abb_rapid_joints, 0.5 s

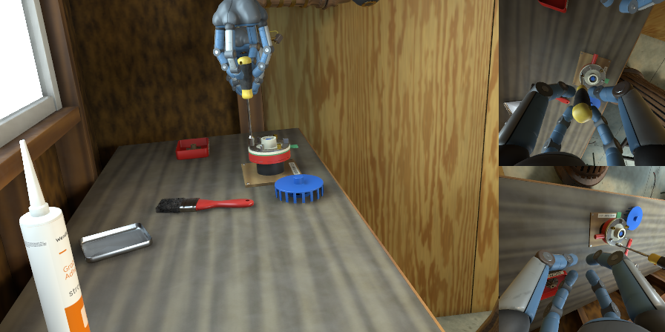R joints 80 70 -86 87 94 -87 -34, 632 -531 1145, 5 42 -90, 77 57 31, 30, tips 0 -25 179, 24 0 179, 0 25 179, -25 0 179. L joints -18 87 -90 53 88 -88 126, 671 -321 1225, 0 0 -100, -58 -82 0, 41, tips 0 31 178, 31 0 178, 0 -30 178, -31 0 178. Torso joints 568. Base. Camera 863 868 1383, -14 -94 -32, -98 18 -9
T_ROB_R: MoveAbsJ [79.5,70.3,-85.5,86.6,94.5,-87.3,-33.5], vmax, fine, tool0;
T_ROB_R: g_MoveTo 29.9;
T_ROB_R: Set_thumb [0.0,-24.9,178.8];
T_ROB_R: Set_index [24.5,0.1,178.8];
T_ROB_R: Set_middle [0.4,24.6,179.0];
T_ROB_R: Set_ring [-24.9,-0.1,178.6];
T_ROB_L: MoveAbsJ [-18.0,87.5,-90.4,53.2,88.0,-87.7,125.9], vmax, fine, tool0;
T_ROB_L: g_MoveTo 40.9;
T_ROB_L: Set_thumb [0.0,30.5,178.4];
T_ROB_L: Set_index [30.6,0.5,178.3];
T_ROB_L: Set_middle [-0.4,-30.0,178.4];
T_ROB_L: Set_ring [-30.8,0.5,178.4];
Set_torso [568.0];
Set_base [0.0,0.0,0.0];

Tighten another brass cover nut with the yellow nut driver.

T_ROB_R: MoveAbsJ [79.5,70.3,-85.5,86.7,94.5,-87.3,-33.5], vmax, fine, tool0;
T_ROB_R: g_MoveTo 30.0;
T_ROB_R: Set_thumb [0.0,-24.3,178.8];
T_ROB_R: Set_index [24.1,0.1,178.8];
T_ROB_R: Set_middle [0.4,24.2,179.0];
T_ROB_R: Set_ring [-24.5,-0.1,178.5];
T_ROB_L: MoveAbsJ [-18.2,87.8,-90.8,52.7,88.7,-87.9,166.2], vmax, fine, tool0;
T_ROB_L: g_MoveTo 29.0;
T_ROB_L: Set_thumb [0.0,23.6,178.5];
T_ROB_L: Set_index [24.1,0.5,178.5];
T_ROB_L: Set_middle [-0.4,-23.6,178.6];
T_ROB_L: Set_ring [-24.4,0.5,178.5];
Set_base [0.0,0.1,0.0];
